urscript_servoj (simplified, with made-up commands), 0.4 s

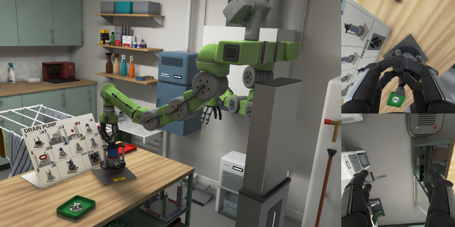R joints 27 -13 89 37 121 146 4, 465 -394 209, 0 0 -100, 0 100 0, 126, tips 18 -74 147, 18 74 147, -18 74 147, -18 -74 147. L joints 8 46 4 62 122 146 148, 647 275 182, 0 0 -100, -82 -57 0, 0, tips 19 7 145, 18 -1 144, -18 -6 147, -18 1 145. Torso joints 847. Base. Camera -619 1205 759, 65 -72 -26, -73 -68 5
right: servoj([0.4752, -0.2356, 1.5478, 0.6420, 2.1171, 2.5533, 0.0705])
right: rq_move(0)
right: set_thumb([0.018, -0.074, 0.147])
right: set_index([0.018, 0.074, 0.147])
right: set_middle([-0.018, 0.074, 0.147])
right: set_ring([-0.018, -0.074, 0.147])
left: servoj([0.1395, 0.7957, 0.0703, 1.0890, 2.1231, 2.5465, 2.5839])
left: rq_move(255)
left: set_thumb([0.019, 0.007, 0.145])
left: set_index([0.018, -0.001, 0.144])
left: set_middle([-0.018, -0.006, 0.147])
left: set_ring([-0.018, 0.001, 0.145])
set_torso([0.847])
set_base([0.000, 0.000, 0.0000])

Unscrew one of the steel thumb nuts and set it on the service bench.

right: servoj([0.4766, -0.2423, 1.5530, 0.6451, 2.1167, 2.5545, 0.0683])
left: servoj([0.1417, 0.7941, 0.0684, 1.1071, 2.0972, 2.5782, 2.7395])
left: set_thumb([0.019, -0.001, 0.142])
left: set_index([0.018, 0.010, 0.138])
left: set_middle([-0.018, 0.013, 0.137])
left: set_ring([-0.018, -0.012, 0.137])
set_base([0.000, 0.000, -0.0002])
